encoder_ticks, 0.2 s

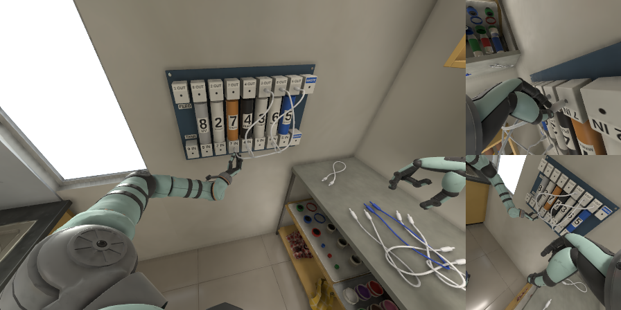R joints 74 65 -46 96 136 -86 18, 469 -153 1243, -16 14 -98, 51 86 4, 27, tips 12 12 105, 13 67 106, 5 37 62. L joints 44 58 -74 80 -55 -65 19, 605 363 1076, 66 25 71, -73 46 50, 1, tips 12 -30 105, 17 -45 105, 3 -42 105. Torso joints 362. Base. Head 32 34. Camera 81 46 1510, 69 44 -58, 53 -85 -2
2890,2785,1528,3145,3598,1071,2251,27,12,12,105,13,67,106,5,37,62,2545,2712,1202,2955,1422,1306,2263,1,12,-30,105,17,-45,105,3,-42,105,362,0,0,2048,2412,2435

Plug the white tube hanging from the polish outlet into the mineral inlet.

2892,2781,1526,3141,3597,1069,2251,27,12,12,105,12,66,106,5,37,63,2554,2702,1201,2921,1418,1322,2275,0,13,-39,102,17,-43,104,4,-39,104,362,0,0,2048,2412,2435
